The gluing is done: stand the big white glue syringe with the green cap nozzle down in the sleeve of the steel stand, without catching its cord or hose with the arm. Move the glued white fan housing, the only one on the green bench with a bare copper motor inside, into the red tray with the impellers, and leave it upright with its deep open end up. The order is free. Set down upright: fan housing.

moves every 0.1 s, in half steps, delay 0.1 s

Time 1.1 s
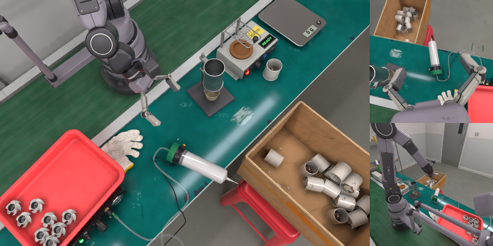C568 R478648318556573462461483409092

hold
R503502503499496503500
R511504509495490504500
R523506518490478509500
R535510529486464515500
R544514538482454516500
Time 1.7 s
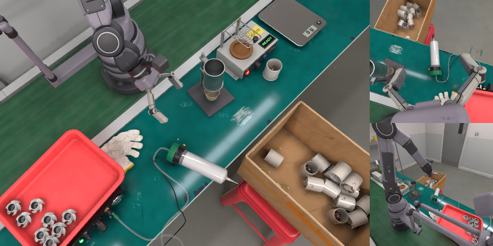C568 R482649321557575465474476406092

R550518543480446517500
R553518546478444518500
R553518546478444518500
R553518546478444516500
R550516544478444516500
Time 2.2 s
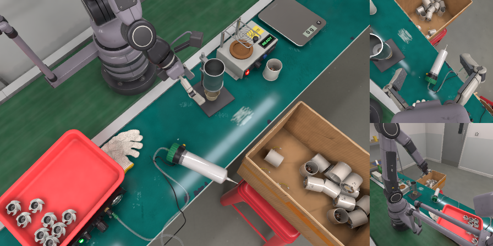C568 R496654333558579480528458414092

R553518546477442514500
R552518544477442512500
R552518544477442512500
R552516544478444509500
R552518544477442508500
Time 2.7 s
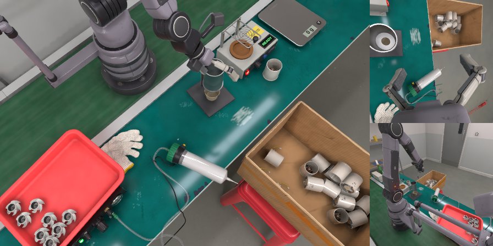C568 R511659345554584492572449454092

R552518544477442508500
R552520544477442508500
R552522544477442506500
R552522544476442504500
R550522543478442503500
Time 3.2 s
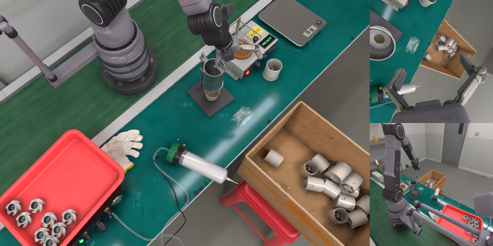C568 R526664357550587502586450511092

R552524542478442503500
R552524542477444501500
R550526543477442501500
R549528541479442501500
R549530541478442499500
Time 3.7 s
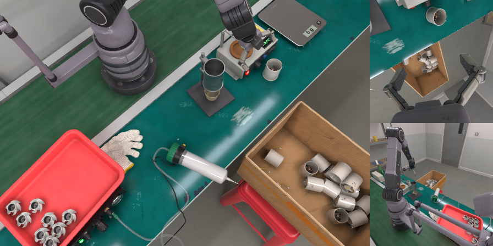C568 R540672369544589509565462566092

R549534541478440499500
R547536539480440498500
R546538537480442498500
R544540536480442496500
R541542535480440496500
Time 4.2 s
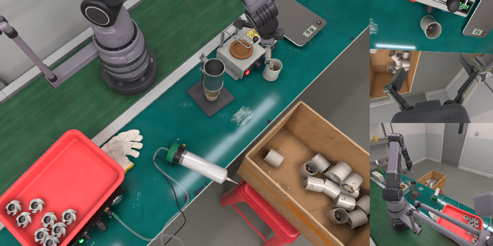C568 R554682380538591514517478596092

R538546532480440496500
R535552529480442496500
R531556523482448496500
R527560523484454497500
R520552516491470499500
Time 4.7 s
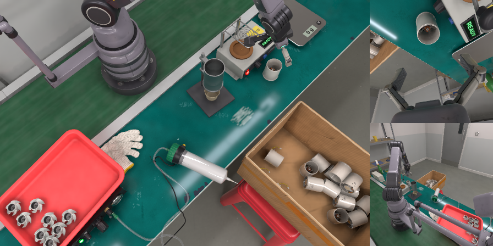C568 R563696388533593516463497593092

R514536510496488499500
R506520506
hold
hold
hold
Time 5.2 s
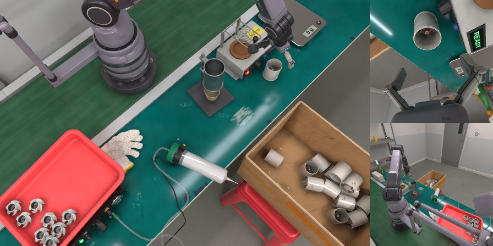C568 R566703390532594516454500589092

hold
R497512497500500500483
R494528496
R492544496
R490552495
R490548495
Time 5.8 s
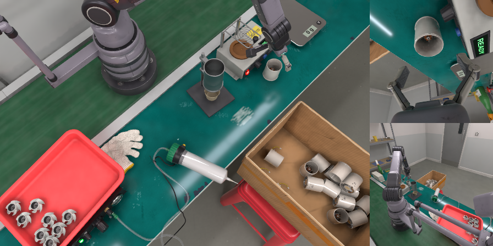C568 R564710390532594516454500589076

R492538496
R495524497
R497512499500500500462
R498506501
R500504500
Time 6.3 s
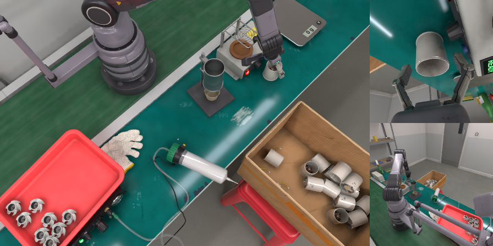C568 R563718389532594516454500589074

hold
R500500500
hold
hold
R500480500502502499490
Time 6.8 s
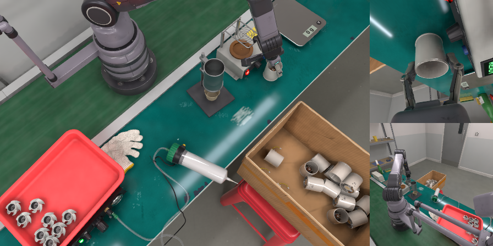C568 R563719389532594516454500589054

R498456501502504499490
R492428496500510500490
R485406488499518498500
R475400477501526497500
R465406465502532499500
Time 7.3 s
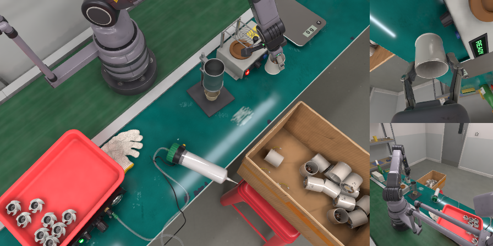C568 R561703388534593514462500592054

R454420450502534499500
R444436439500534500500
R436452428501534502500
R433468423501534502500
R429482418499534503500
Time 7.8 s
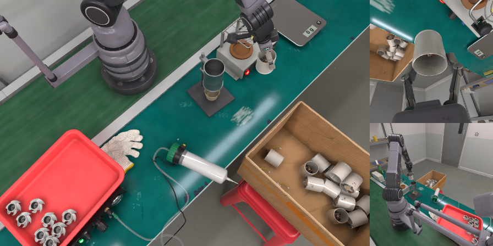C568 R548683373537593504492499600053

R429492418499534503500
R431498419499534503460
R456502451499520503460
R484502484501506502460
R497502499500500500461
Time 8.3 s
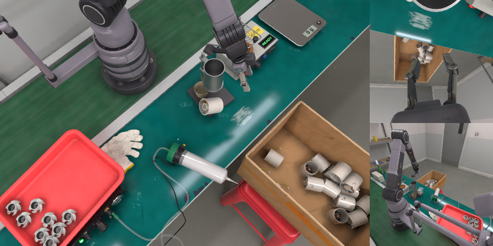C568 R530680353535593493521500598039

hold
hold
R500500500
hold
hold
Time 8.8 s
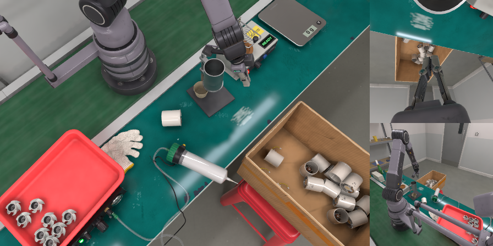C568 R530680353535593493521500598000

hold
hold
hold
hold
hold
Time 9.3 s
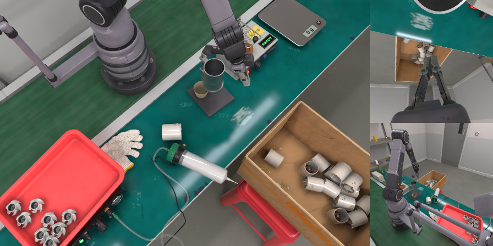C568 R530680353535593493521500598000

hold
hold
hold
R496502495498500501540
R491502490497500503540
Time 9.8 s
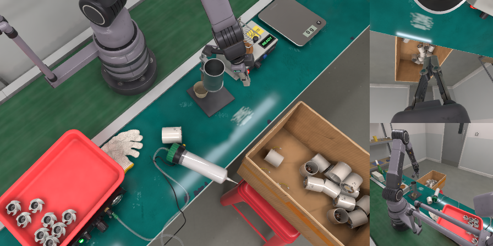C568 R530680353535593493521500598000

R482504485493502504540
R476506478489502506540
R473508477487500504540
R473508477486500502540
R479506480489500499540
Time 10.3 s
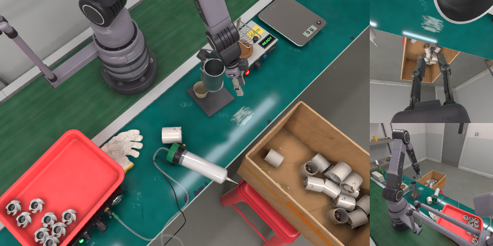C568 R525681349532594486521508597027

R482506485494498496534
R486506490496498495500
R484508489497496492500
R475510481499494490500
R467512475501494489500
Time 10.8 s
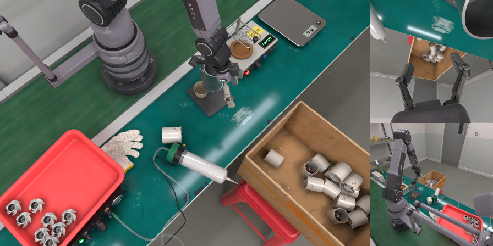C568 R519683344536591480520514597070

R459516471504492486500
R447522467506488485500
R431530464504486488500
R418538462503484489500
R413544468498486488500
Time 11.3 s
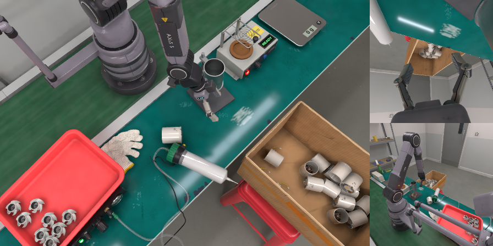C568 R506689336547587486513509599070

R409550473494488487500
R410552481492490488500
R410554488490490489500
R415556497491490490500
R425552504493492492500
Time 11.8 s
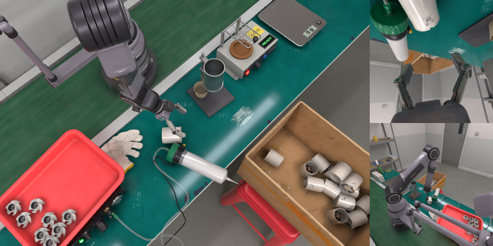C568 R480703330559580488502513599070

R445540506496496493500
R466526505497498497500
R484512503
hold
hold
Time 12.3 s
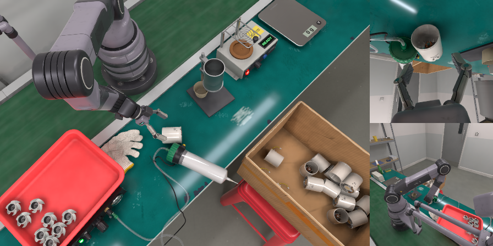C568 R467712331563576487499518598070

hold
R501512497498500501494
R504524494496500501500
R508534493494500500500
R508540493494502500500
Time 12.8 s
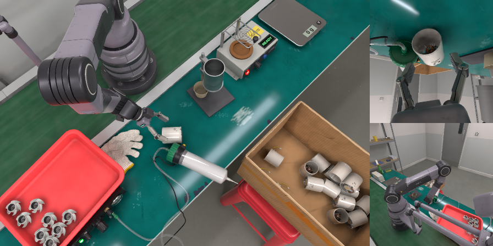C568 R468715330563576486499520598064

R506536494494502500500
R504528494
R503518497497500499500
R503510497
R501504497498500501500
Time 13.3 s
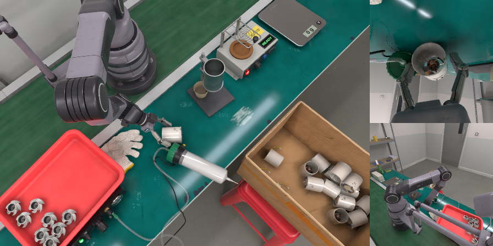C568 R469723329563575482500524597064

hold
hold
R500500500500500500473
R500502500
hold
R500502500
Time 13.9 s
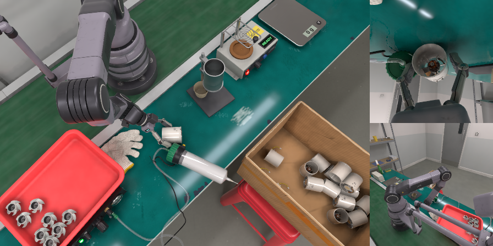C568 R470724328563575481499525597064

hold
hold
hold
hold
hold
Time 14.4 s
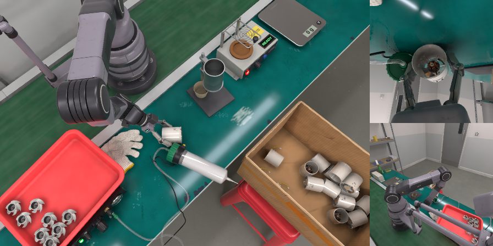C568 R469724328563575481499525597055

hold
hold
hold
R499482504
R500460506503500503500
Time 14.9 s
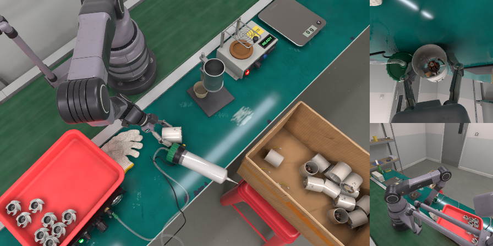C568 R469723329563575481499524597054

R496438501506500513500
R492424496509498520500
R489424491509498528500
R485432486507502534500
R479438482501506534500
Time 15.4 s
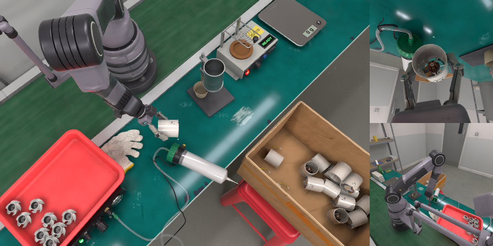C568 R467705328548587487495517598054

R473438477496508533500
R465444471494508532500
R460454467492508534500
R454466463495506535500
R449472460499506534500
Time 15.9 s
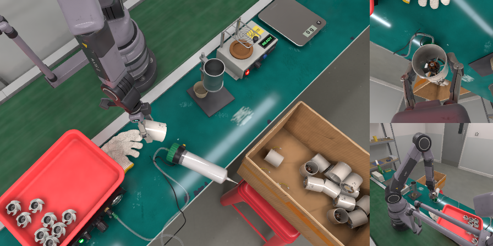C568 R458690320517597481497520598054

R444480457502506533500
R439484455507504534500
R436486454511504534500
R436488452511506534500
R436490452509506535500
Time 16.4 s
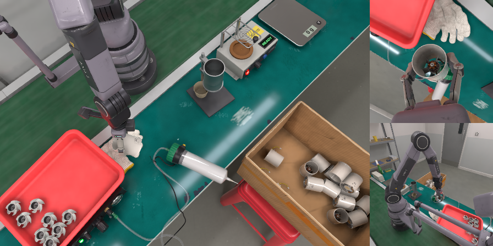C568 R441685308485598487496513599054

R436490452509504533500
R436492454507504534500
R436494454504504537500
R439498455504504537500
R439504455503504535500
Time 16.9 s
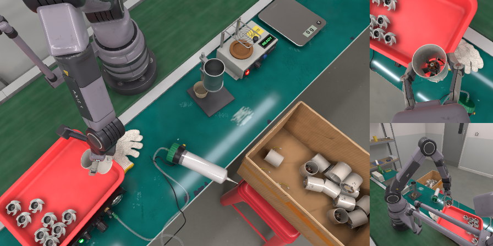C568 R423682296453588495498505600054

R439514457503504535500
R442524458503504535500
R448538463502504533500
R456548468504504530500
R472544480503502522500
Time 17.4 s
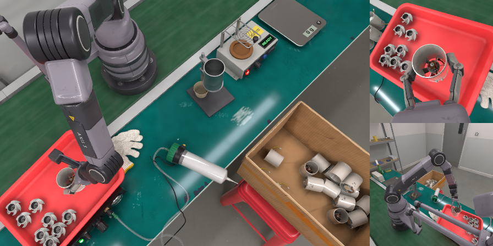C568 R407689285428569501502501600054

R489532491502500512500
R497518497
hold
hold
hold
R500510500
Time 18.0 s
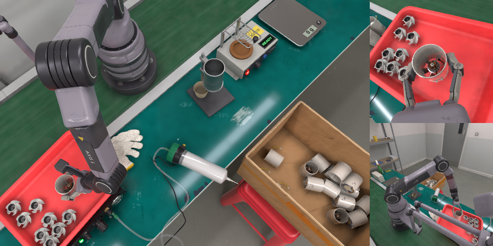C568 R405695283422563502502500600054

R500518500
R500522500
R501524502
R501522502
R500516500
